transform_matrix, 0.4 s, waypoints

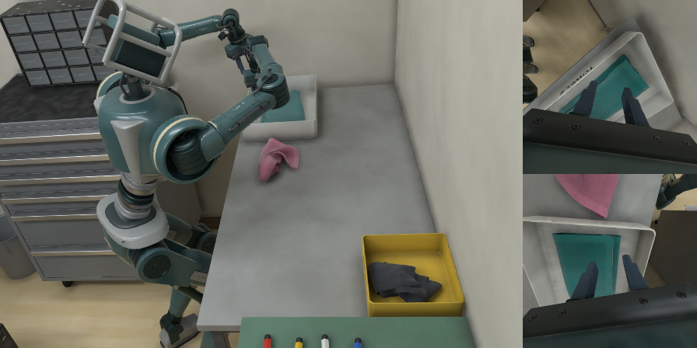R 486 76 943, -1 2 -100, -92 39 2, 41. L 564 281 979, 19 -2 -98, 98 -1 19, 40. Base. Camera -350 -1278 1769, 41 70 -58, 81 -57 -12
right matrix: -0.389 -0.921 -0.009 0.486 -0.921 0.389 0.023 0.076 -0.017 0.017 -1.000 0.943; gripper: 0.041
left matrix: 0.012 0.981 0.194 0.564 1.000 -0.008 -0.020 0.281 -0.018 0.194 -0.981 0.979; gripper: 0.040
base: 0.000 0.000 0.000

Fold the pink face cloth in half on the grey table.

right matrix: -0.222 -0.973 -0.070 0.467 -0.975 0.221 0.012 0.089 0.003 0.071 -0.997 0.937
left matrix: -0.376 0.895 0.238 0.506 0.915 0.399 -0.055 0.289 -0.144 0.197 -0.970 0.979
